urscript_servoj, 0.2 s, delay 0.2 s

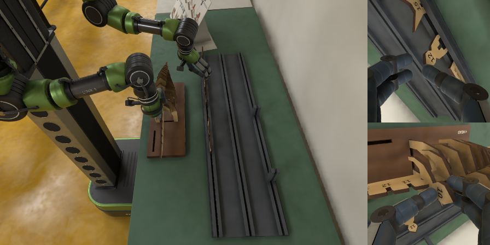R joints -11 -24 121 -7 -94 -80, 323 -112 179, 7 56 -83, -6 83 55, 12, tips 0 2 140, 12 31 147, -12 31 147. L joints -19 -2 91 -16 -99 -15, 480 125 104, 46 -8 -88, -69 59 -41, 12, tips 0 0 141, 12 -28 147, -12 -28 147. Torso joints 817. Base. Camera 451 -653 810, -6 59 -80, 100 0 -7
servoj([-0.1922, -0.4159, 2.1184, -0.1252, -1.6349, -1.3962]) # right
rq_move(232) # right
set_thumb([0.000, 0.002, 0.140]) # right
set_index([0.012, 0.031, 0.147]) # right
set_middle([-0.012, 0.031, 0.147]) # right
servoj([-0.3365, -0.0373, 1.5814, -0.2833, -1.7352, -0.2602]) # left
rq_move(232) # left
set_thumb([0.000, 0.000, 0.141]) # left
set_index([0.012, -0.028, 0.147]) # left
set_middle([-0.012, -0.028, 0.147]) # left
set_torso([0.817])
set_base([0.000, 0.000, 0.0000])

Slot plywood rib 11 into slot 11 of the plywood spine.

servoj([-0.1883, -0.4122, 2.1825, -0.1259, -1.7013, -1.4085]) # right
set_middle([-0.012, 0.031, 0.148]) # right
rq_move(233) # left
set_thumb([0.000, 0.001, 0.141]) # left
set_index([0.012, -0.029, 0.147]) # left
set_base([0.000, 0.000, -0.0001])
